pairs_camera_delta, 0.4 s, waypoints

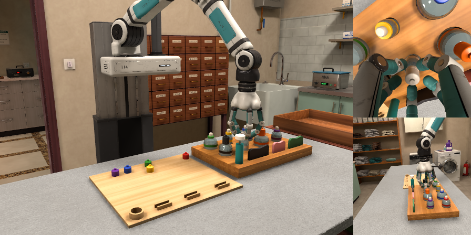R 240 54 1014, 0 97 24, 62 19 -76, 37, tips 0 -26 147, 24 -8 147, 16 22 146, -16 21 146, -25 -8 147. Base. Camera 382, -1 -97 -23

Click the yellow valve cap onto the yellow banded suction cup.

position x=-2 y=-19 z=-6 grip=-5 thumb thumb_x=+0 thumb_y=+2 thumb_z=+0 index index_x=-2 index_y=+1 index_z=+0 middle middle_x=-1 middle_y=-1 middle_z=-1 ring ring_x=+2 ring_y=-2 ring_z=+0 little little_x=+2 little_y=+0 little_z=+0 | base forward=-1 left=+0 turn_left=+0.0
